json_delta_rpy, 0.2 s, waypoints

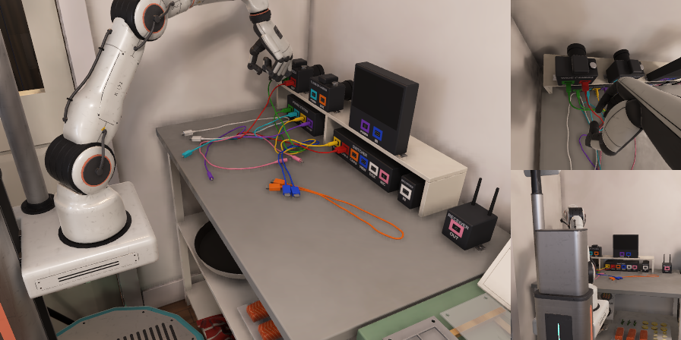R 666 308 1037, -25 30 -92, 74 -55 -39, 11, tips 24 44 155, 25 90 157, 9 62 105, -14 57 94, -30 55 85. Base. Camera 55 -946 1504, 36 78 -51, 91 -42 -1

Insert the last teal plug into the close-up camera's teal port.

{"arm": {"position": {"x": -13.6, "y": -5.2, "z": -2.5}, "rotation": {"roll": 3.3, "pitch": 2.7, "yaw": 12.6}, "thumb": {"thumb_x": 0.1, "thumb_y": -0.3, "thumb_z": -0.1}, "index": {"index_x": 0.3, "index_y": -0.7, "index_z": 0.4}, "middle": {"middle_x": -0.1, "middle_y": 0.2, "middle_z": 0.3}, "ring": {"ring_x": 0.0, "ring_y": 0.2, "ring_z": -0.2}, "little": {"little_x": 0.3, "little_y": 0.0, "little_z": 0.1}}}
